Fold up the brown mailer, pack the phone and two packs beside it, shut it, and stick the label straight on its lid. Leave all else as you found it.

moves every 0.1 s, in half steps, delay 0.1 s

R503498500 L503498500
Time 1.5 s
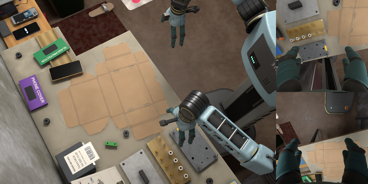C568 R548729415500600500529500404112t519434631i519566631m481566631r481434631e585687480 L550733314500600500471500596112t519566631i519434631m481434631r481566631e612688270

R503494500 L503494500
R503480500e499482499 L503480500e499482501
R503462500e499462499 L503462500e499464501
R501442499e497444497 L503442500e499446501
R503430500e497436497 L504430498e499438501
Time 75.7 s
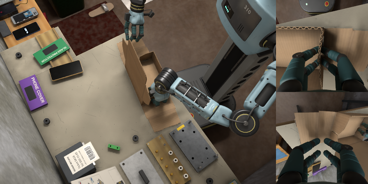C568 R507758425492587450543458420007t519489631i519512631m481511631r481489631e541682516 L535772357496600506537507407000t517502629i519490630m481492630r481504628e601714312

R480554563499496453500t500503499i500495498m500495498r500506498
R482546552500496462500t500508496i500487494m500487493r500514493
R490530532500498473500t500497502i500503502m500501501r500499501
Rt500499501i500501501m500499500r500501500
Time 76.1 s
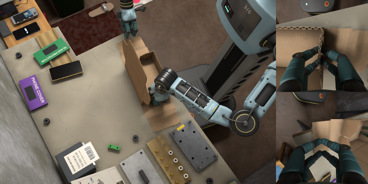C568 R504766436515585450533448421000t519493629i519505628m481506629r481494630e541687515 L535772357496600506537507407000t517502629i519490630m481492630r481504628e601714312

R500504503501500496500r500500499
Rt500499501i500503502m500503501r500496501
R500500497
Rm500502501r500498501
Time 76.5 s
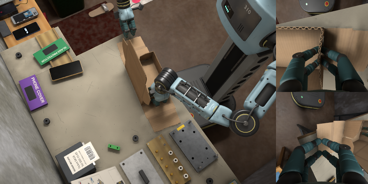C568 R504768438520585450531447421000t519491631i519507630m481508630r481492630e540688514 L535772357496600506537507407000t517502629i519490630m481492630r481504628e601714312

hold
hold
R498500493
hold
R498500493
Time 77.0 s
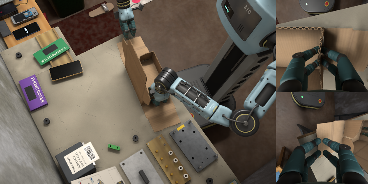C568 R503768437520585451531447421003t519490631i519509631m481510631r481490631e540688514 L535772357496600506537507407000t517502629i519490630m481492630r481504628e601714312

hold
hold
hold
R497514494
R497528492500498500500
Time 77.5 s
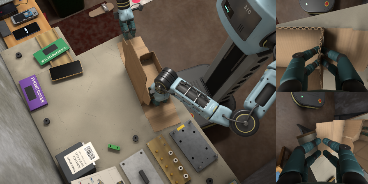C568 R503768437520585451531447421003t519490631i519509631m481510631r481490631e539688514 L535772357496600506537507407000t517502629i519490630m481492630r481504628e601714312

R495536490
R498532490
R504520484
R506508478
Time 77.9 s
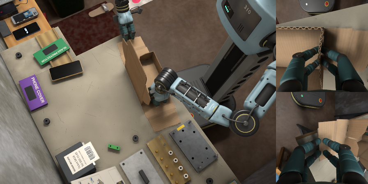C568 R503773436520584451531447422003t519490631i519509631m481510631r481490631e538690512 L535772357496600506536507407000t517502629i519490630m481492630r481504628e601714312

R509496478
R508486480e497488497
R508476483e497484497
R506464481r500504499
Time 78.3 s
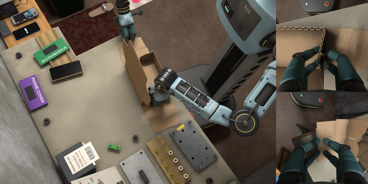C568 R503773434520585451531447421005t518488632i519509631m481510631r481487632e537690511 L535772357496600506537507407000t517502629i519490630m481492630r481504628e601714311

R510454474t500504499
R514450467t500505498r500506498
R518450457r500507498
R520454448t501506498r500507498
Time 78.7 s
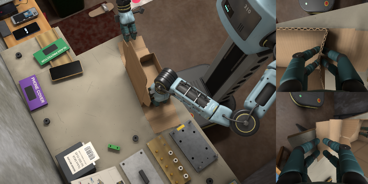C568 R504766431520585451531447421006t518487632i519509631m481510631r481487632e538687511 L535772356496600506537507407000t517502629i519490630m481492630r481504629e602714311

R524464441t501506498r500508498
R523474442t501506498r500507498
R509484478
R494490522t501500500
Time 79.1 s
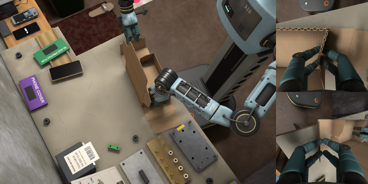C568 R507760424520585451532447421000t518495629i519510631m481510631r481495629e536685509 L535772356496600506537507407000t517502629i519490630m481492630r481504628e602714311

R484502556t501499501r500500501e520500529 Le497506503
R485516570t501498501r500499501
R488528573t500497501r500497501
R493540570r500497501
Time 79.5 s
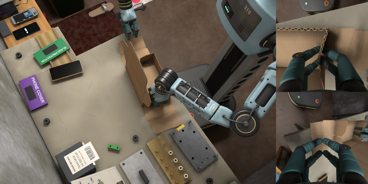C568 R506760431520585451532447422000t519493630i519510631m481510631r481494630e538685513 L535772356495600506537507407000t517502629i519490630m481492630r481504628e602714311

R510562560497500497500
R525580547494500497500r500498500
R525568529
R516542515r500499500
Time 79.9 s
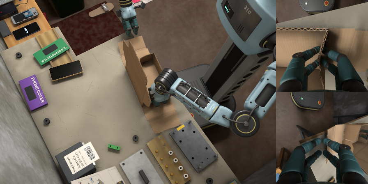C568 R507770441521583449531445423002t519491631i519510631m481510631r481491631e542688517 L535772356496600506537507407000t517502629i519490630m481492630r481504628e602714311

hold
hold
hold
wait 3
R500500500
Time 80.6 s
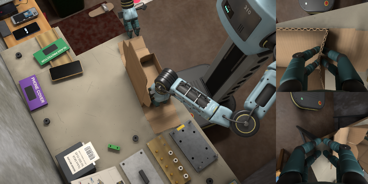C568 R508773442521583448531444423002t519491631i519510631m481510631r481491631e543690518 L535772356496600506537507407000t517502629i519490630m481492630r481504628e601714311

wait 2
R508502488514500505500
R515504478526500510500e481476480
R520502467
R518498465512502505500
R516492468493502496500i500501500
